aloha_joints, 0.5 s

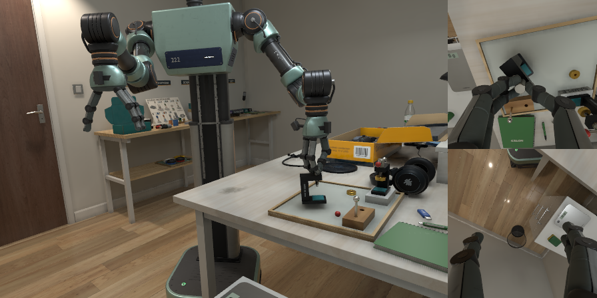R joints 48 -18 65 -13 -114 -82, 615 -85 1037, 0 0 -100, 0 100 0, 126, tips 0 -75 146, 12 74 147, -12 74 147. L joints 8 34 91 33 -99 -42, 455 432 879, 0 1 -100, -74 68 0, 5, tips 0 12 144, 12 -10 146, -12 -11 146. Torso joints 801. Base. Camera 1317 338 1108, -96 -19 -19, -18 98 -6
[0.137, 0.590, 1.595, 0.583, -1.725, -0.732, 0.04, 0.000, 0.012, 0.144, 0.012, -0.010, 0.146, -0.012, -0.011, 0.146, 0.840, -0.321, 1.142, -0.234, -1.997, -1.426, 1.00, 0.000, -0.075, 0.146, 0.012, 0.074, 0.147, -0.012, 0.074, 0.147, 0.801, 0.000, 0.000, 0.000]

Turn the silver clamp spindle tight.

[0.131, 0.538, 1.635, 0.539, -1.756, 0.060, 0.00, 0.000, -0.002, 0.138, 0.012, 0.001, 0.141, -0.012, 0.000, 0.142, 0.840, -0.321, 1.143, -0.234, -1.997, -1.426, 1.00, 0.000, -0.075, 0.146, 0.012, 0.074, 0.147, -0.012, 0.074, 0.147, 0.801, 0.000, 0.000, 0.000]
